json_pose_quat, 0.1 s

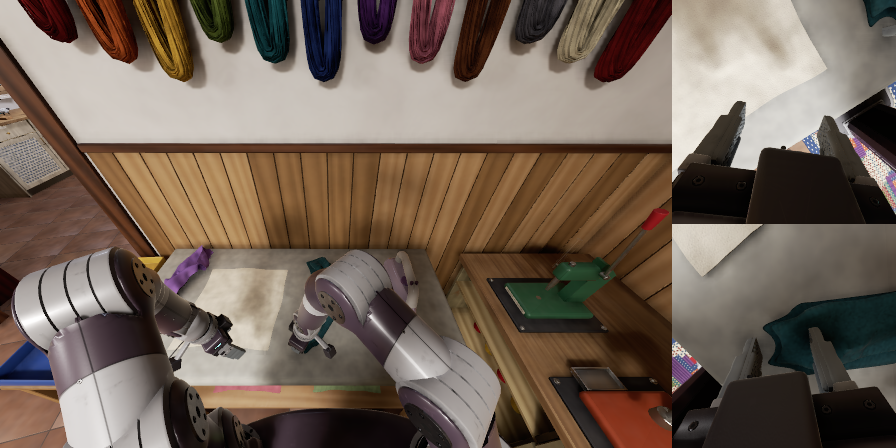R 368 109 888, 18 20 -96, 89 -46 7, 53. L 335 304 949, 19 -17 -97, -70 -71 -1, 80. Base. Camera 49 2 1626, 77 0 -63, 0 -100 0
{"right": {"position": [0.368, 0.109, 0.888], "rotation": [0.036, -0.843, -0.520, -0.129], "gripper": 0.053}, "left": {"position": [0.335, 0.304, 0.949], "rotation": [0.045, 0.918, -0.376, 0.121], "gripper": 0.080}, "base": [0.000, 0.000, 0.000]}

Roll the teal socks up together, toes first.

{"right": {"position": [0.369, 0.110, 0.884]}}
